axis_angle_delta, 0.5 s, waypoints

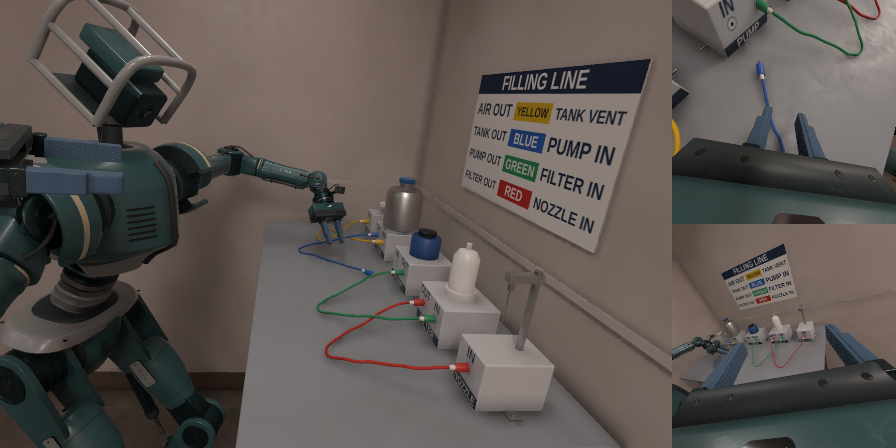R 300 -363 405, 80 60 -7, 59 -80 -8, 110. L 435 453 80, 45 -53 -72, -77 -64 -1, 33. Base. Camera 600 -752 495, -13 95 -29, 98 17 10

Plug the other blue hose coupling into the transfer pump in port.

right position: 0.0 0.0 0.0
left position: 7.7 -4.7 -1.2; rotation: -0.08 -0.03 1.00 14.3
